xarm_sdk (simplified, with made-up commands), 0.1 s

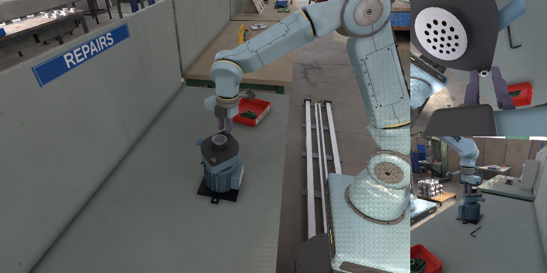R 532 2 186, 0 1 -100, 91 -42 0, 20. Camera 388 629 648, 26 -75 -61, -96 -29 -6
arm.set_servo_cartesian([532.0, 2.1, 186.3, -179.7, -0.8, 65.1])
arm.set_gripper_position(233)

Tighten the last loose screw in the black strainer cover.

arm.set_servo_cartesian([530.8, -1.7, 186.3, -180.2, -0.7, 91.1])
